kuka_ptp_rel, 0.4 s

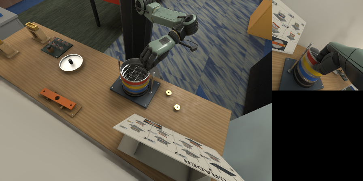R joints -21 -6 110 -65 -100 79, 469 -82 158, 11 -44 -89, 25 -86 45, 0, tips 20 47 148, 27 66 150, 6 63 150, -16 69 145. Torso joints 756. Base. Camera 868 -249 656, -48 12 -87, 23 97 0

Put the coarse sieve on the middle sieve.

PTP_REL {A1 0.02, A2 0.08, A3 0.66, A4 -0.12, A5 -0.29, A6 -0.68}
GRIP(4.3)
SET_thumb({thumb_x 3.4, thumb_y -13.6, thumb_z 4.3})
SET_index({index_x 0.0, index_y 11.6, index_z 3.3})
SET_middle({middle_x -0.1, middle_y 6.4, middle_z 1.4})
SET_ring({ring_x -0.3, ring_y 6.0, ring_z 1.2})
